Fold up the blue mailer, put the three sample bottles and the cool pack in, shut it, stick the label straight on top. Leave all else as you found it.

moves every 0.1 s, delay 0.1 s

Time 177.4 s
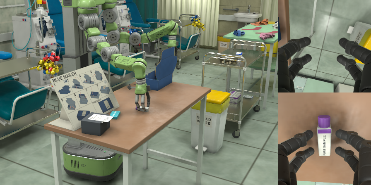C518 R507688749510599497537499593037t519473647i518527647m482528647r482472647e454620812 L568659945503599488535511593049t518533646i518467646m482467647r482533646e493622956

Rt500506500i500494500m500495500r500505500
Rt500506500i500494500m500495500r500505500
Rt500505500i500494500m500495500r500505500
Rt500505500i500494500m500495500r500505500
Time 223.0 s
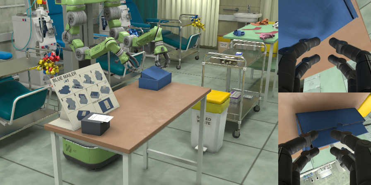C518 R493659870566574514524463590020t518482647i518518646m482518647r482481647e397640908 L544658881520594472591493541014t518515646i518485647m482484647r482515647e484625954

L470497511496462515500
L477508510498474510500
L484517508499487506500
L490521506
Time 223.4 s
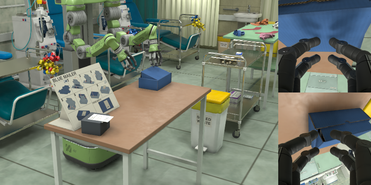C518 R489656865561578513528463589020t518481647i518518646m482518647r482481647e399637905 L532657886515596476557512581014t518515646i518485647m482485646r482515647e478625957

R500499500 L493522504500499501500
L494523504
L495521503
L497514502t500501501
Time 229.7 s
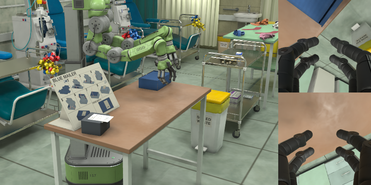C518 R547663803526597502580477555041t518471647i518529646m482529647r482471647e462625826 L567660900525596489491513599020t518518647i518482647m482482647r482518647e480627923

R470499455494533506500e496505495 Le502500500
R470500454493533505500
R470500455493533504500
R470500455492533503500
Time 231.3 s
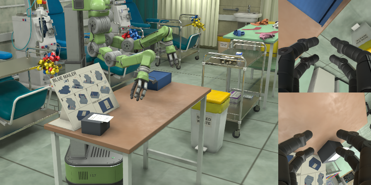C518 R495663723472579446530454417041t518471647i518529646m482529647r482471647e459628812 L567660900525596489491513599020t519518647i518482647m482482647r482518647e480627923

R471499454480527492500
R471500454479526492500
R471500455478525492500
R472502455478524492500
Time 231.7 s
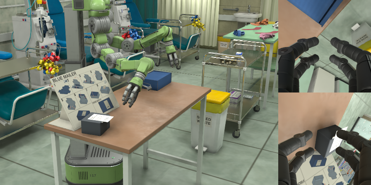C518 R482663703456566439492430429041t518471647i518529646m482529647r482471647e462629803 L567660900525596489491513599020t518518647i518482647m482482647r482518647e480627923

R474508458478522492500
R478514465480519492500
R486510480487511495500
R496503494
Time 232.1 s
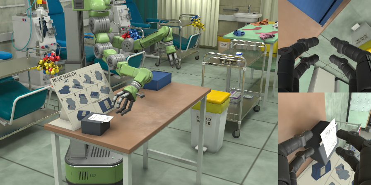C518 R472667686443554438466416458041t518471647i518529646m482529647r482471647e465628791 L567660899525596489491513599020t519518647i518482647m482482647r482518647e480627923

R499499501
hold
hold
hold
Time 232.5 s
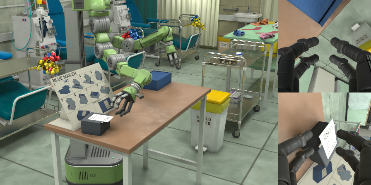C518 R471667686443553437465415460041t518471647i518529646m482529647r482471647e465628790 L567660900525596489491513599020t519518647i518482647m482482647r482518647e480627923

R499505500497500502500t500505500i500496500m500495500r500505500
R499509500494499505500
R498511500492498507500t500505500i500496500m500495500r500505500
R498510500492498506500t500505500i500496500m500495500r500505500
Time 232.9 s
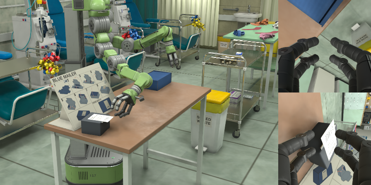C518 R471670685441547434469412465034t518476647i518526646m482526647r482475647e465630791 L567660900525596489491513599020t518518647i518482647m482482647r482518647e480627923

R498509499492499506500t500505500i500496500m500495500r500505500
R497507496492499506500t500505500i500496500m500495500r500505500
R496507492492499506500t500505500i500496500m500495500r500505500
R494505489493499505500t500505500i500496500m500495500r500505500
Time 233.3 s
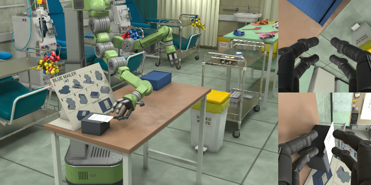C518 R470674684439533428478406475024t518481647i518522646m482520647r482480647e466633791 L567660900525596489491513599020t519518647i518482647m482482647r482518647e480627923

R493502487496499504500t500505500i500496500m500495500r500505500
R493500487498500502500t500505500i500496500m500494500r500505500
R495499491t500505500i500496500m500494500r500506500
R498499496t500505500i500496501m500494500r500506500
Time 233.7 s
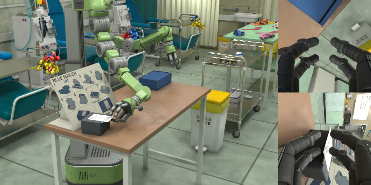C518 R468675678437526426483403480014t518487647i518517646m482514647r482486647e468631785 L567660900525596489491513599020t518518647i518482647m482482647r482518647e480627923

R499498499t500505500i500496501m500494500r500506500
R498498500t500505500i500495500m500494500r500506500
Rt500505500i500494500m500494500r500506500
R499499501i500494500
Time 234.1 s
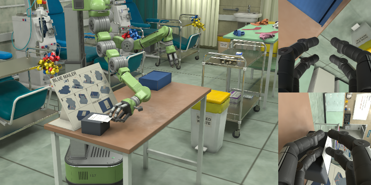C518 R467675677438526426483403480003t518494647i518513647m482508647r482492647e468630784 L567660900525596489491513599020t519518647i518482647m482482647r482518647e480627923

Ri500494500m500499499r500501499
Ri500494500r500501499
Rt500504498i500494497m500492497r500508497
Rt500505498m500491497r500509497
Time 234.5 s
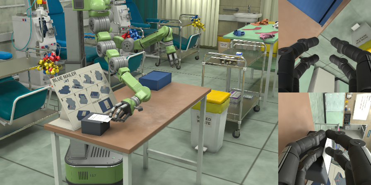C518 R468675677438526426483403480000t518495647i518508648m482508647r482493647e468630784 L567660900525596489491513599020t518518647i518482647m482482647r482518647e480627923

R499498502r500508497
R498498502t500504498r500507497
hold
hold
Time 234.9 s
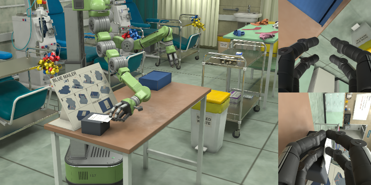C518 R468675677438526426483403480000t518496647i518509647m482507647r482494647e468630784 L567660900525596489491513599020t519518647i518482647m482482647r482518647e480627923

hold
R499485502 Lt500496500i500503500m500503500r500497500
R499472502t500503499i500495498 Lt500494500i500506500m500505500r500495500
R499465503500499500500 Lt500494500r500495500
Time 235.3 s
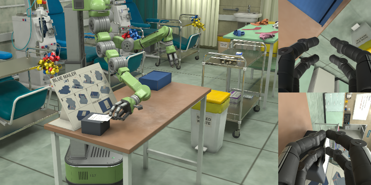C518 R467671677438526426483403480000t518496646i518509647m482507647r482494647e467631785 L567660899525596490491513599017t519516647i518483647m482483647r482517647e480627923

R500466506501498499500 Lt500494500i500506500m500505500r500495500
R504475521505493497500t500503498i500496498e485513529 Lt500494500i500506500m500505500r500495500
R508483536509486494500m500493497e476523545 Lt500494500i500506500m500505500r500495500
R512490547513481493500t500502498e471519551 Lt500495500i500506500m500505500r500495500e500499500
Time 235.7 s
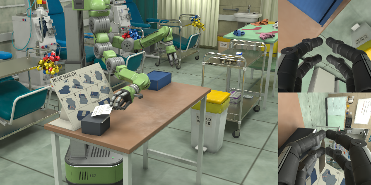C518 R469660682445532423482405473000t518496646i518509647m482507647r482494647e463633793 L567660899525596490491513599002t519508647i518490647m482489647r482511647e480627923

R517493550515478492500 Li500505500m500505500r500495500
R525496547517475493500 Lt500498499m500505500r500495500
R533497541518473494500r500506497 Lt500495498i500506497m500504498r500495498
R541497533519473496500 Li500506497
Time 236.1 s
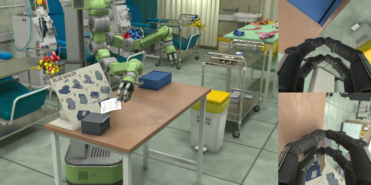C518 R479658702477555420486416447000t518496646i518509646m482507647r482494647e451639813 L567660900525596489491513599000t519506648i518493648m482493647r482507647e480627923

R546498527519472498500 Li500506497m500504498
R546498527517472500500 Lt500495498i500507497m500505498r500495498
R544498532515473501500 Li500508497
R541498536513474502500
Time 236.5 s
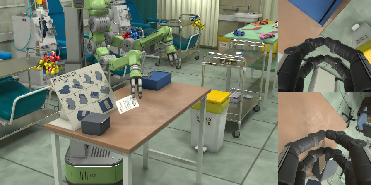C518 R499657715508574433510432427000t518496646i518509646m482507647r482494647e450635816 L567660899525596490491513599000t519505647i518493647m482493646r482506646e480627923

R540498538511475502500m500494497 Li500507497
R539499539509477502500 Lt500496498r500496498
R538500540507478503500 Li500506497
R537500541505479502500 Lt500497498
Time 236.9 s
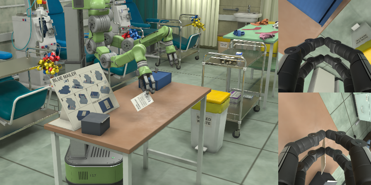C518 R517657731526583450538444427000t518496646i518509646m482507647r482494647e452632816 L567660900525596489491513599000t519505647i518493647m482493646r482506647e480627923

R536500542504480502500
R535500543503482501500
R535500544502483501500
R533500545501484500500r500505497
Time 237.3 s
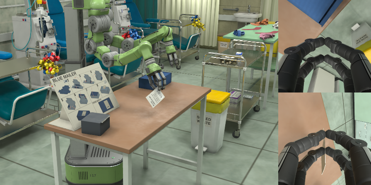C518 R533657749535585462559448438000t518496646i518509646m482507647r482494647e455631819 L567660900525596490491513599000t519506647i518493647m482493646r482506646e480627923

R532499546500485499500
R531499546500485499500 Lt500497498
R531499546500485499500r500505498 Li500505498m500504498
R528500547500486498500
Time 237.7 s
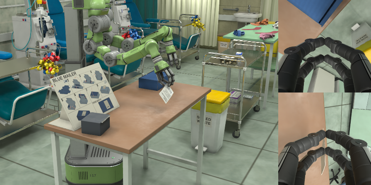C518 R548657768543585470571448453000t518496646i518509646m482506647r482494646e457631822 L567660900525596489491513599000t519506647i518493647m482493646r482506646e480627923

R524500549500487497500t500502499
R523500550499488497500
R522499550499488497500
R522499551500488497500
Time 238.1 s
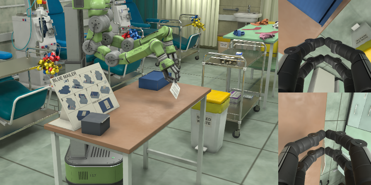C518 R559657789551583478577445468000t518496646i518509646m482506647r482494646e458631827 L567660900525596489491513599000t519506646i518493647m482493646r482506646e480627923

R521499551500488497500 Lt500497498
R518499552499488496500m500495497 Li500504498
R514500554499488495500
R511500554500488495500
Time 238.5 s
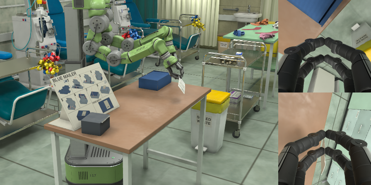C518 R568657811558581486579441482000t518495646i518508646m482506647r482494646e460632831 L567660900525596489491513599000t519506646i518494647m482493646r482506646e480627923

R511499554500488495500m500495498
R511499554500488494500 Lt500497499
R510500554500487494500
R507500554501487493500
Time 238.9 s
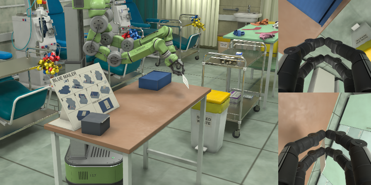C518 R574657835565576496576435496000t518495646i518508646m482507647r482494646e459634835 L567660900525596489491513599000t519506646i518494646m482493646r482506646e480627923

R505499554501487493500 Lr500497498
R503500555501486493500 Lm500503498
R501500554501486492500
R483501542502486492500 Lt500498498
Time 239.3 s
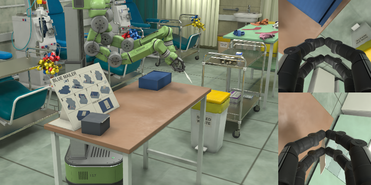C518 R576657859572569510568428510000t518495646i518508646m482507647r482494646e458636839 L567660900525596489491513599000t519506646i518494646m482493646r482506646e480627923

R463500528503486492500e462515494
R450500519503487492500
R446500515503488492500 Lt500497499
R445500515504488492500
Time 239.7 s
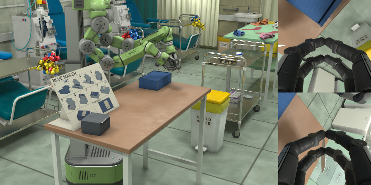C518 R561657871576560526556420520000t518495646i518508646m482507647r482494646e444641837 L567660900525596489491513599000t519507646i518494646m482493646r482506646e480628923

R445502514504487493500 L498500498500501500500
R445502513506487493500 L487499485503510503500
R444502511509487492500 L473498468506521506500
R445503508516489491500r500504498 L465498458507527507500
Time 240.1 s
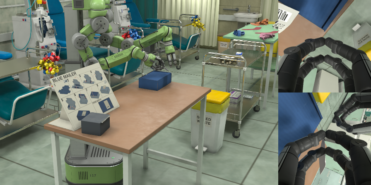C518 R538658878575549544543413523000t518495646i518508646m482507647r482494646e421642831 L563660895521597490500510599000t519507646i518494646m482493646r482506646e480627922

R448503506524491491500 L463498457508527507500
R461504504532496493500 L465498458508527507500
R476504502536500496500m500495498 L467498460507526508500
R489503500526502498500 L478499474504518506500i500503499
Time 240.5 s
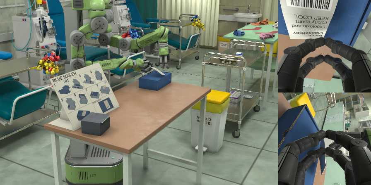C518 R519659881575520563532406492000t518495646i518508646m482507646r482494646e398641828 L547659877509600495539501592000t519507646i518494646m482493646r482506646e477624914

R497501499512501499500 L491500490t500498499
hold
Re498512500 L499499502500500500500i500503498
hold
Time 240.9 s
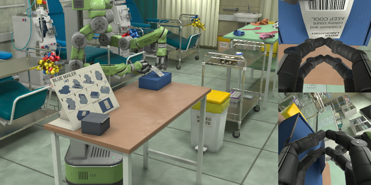C518 R518659881576508565531408476000t518495646i518508646m482507646r482494646e395644829 L543660873504600497549500587000t519507646i518494646m482493646r482506646e477621910

hold
hold
Li500503499
R499500500
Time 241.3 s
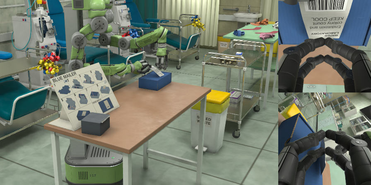C518 R518659881576508565531408476000t518495646i518508646m482507646r482494646e395644829 L543659873504600498549500587000t519507646i518494646m482493646r482506646e477621910

hold
L499499500
R499499500
Lt500497499
R499500500500501500500 L499505500m500504499
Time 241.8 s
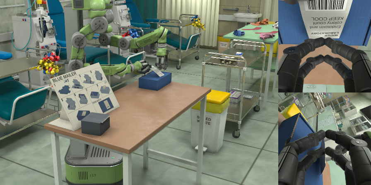C518 R518659881575508565531408476000t518495646i518508646m482507646r482494646e395644829 L543659873504600498549500587000t519507646i518493646m482493646r482506646e477621910

R499500500500502500500 L499517498
R500501499500502502500 L499524497499501500500
R501500499503501506500 L498521499
R501500499505501509500 L497515501
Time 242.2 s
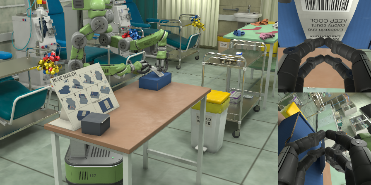C518 R518660880577509564531408475000t518495646i518508646m482507646r482494646e394643829 L543666872504600497549500587000t519506646i518493646m482493646r482506646e477625910

R501500499506500511500e503500504 L497513502500500499500
R501500499505500510500 L497512502t500495498i500508497m500507497r500492497
L498511501t500490496i500514494m500513494r500487494
R499498501501500501500 L499511501i500514494
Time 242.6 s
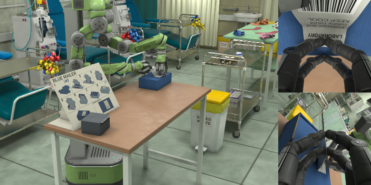C518 R519660880575515564544416468000t518495646i518508646m482507647r482492647e395643830 L543671872505600497549500587000t519506646i518494646m482493646r482506646e475628911

R499499501 L499512501t500490496i500514494r500487494
Rm500495498r500507497 Lm500513494
hold
Rm500495498 L498511501t500490496i500515494
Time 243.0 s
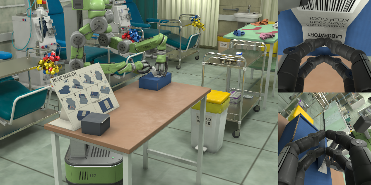C518 R519660880575515564545417467000t518495646i518508646m482506646r482492647e396643830 L543671872505600497550500587000t519505645i518494645m482494646r482505646e476628911

R501500500500500500500 Lt500491496
Rr500507498 Lt500489496
Rm500494498r500507498
hold
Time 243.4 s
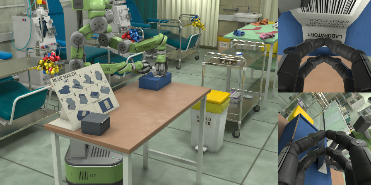C518 R519660880575515564545417467000t518495646i518508646m482506646r482493646e396643830 L543671872505600497550500587000t519505645i518494645m482494646r482505646e476628911

Rm500494498
R500499501t500498499i500500499m500499498r500502498
Rt500491500i500505500m500506499r500495499
R500499501t500488501i500509501m500510500r500491500
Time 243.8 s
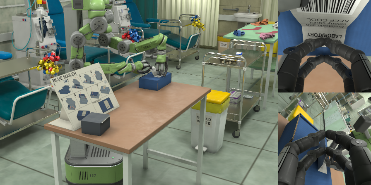C518 R519660880575515564545417467000t518495646i518508646m482506647r482493647e396643830 L543671872505600497550500587000t519504645i518494646m482494646r482505646e476628911

Ri500508501m500510501r500491500
Rr500492501
hold
Rm500501500r500496500
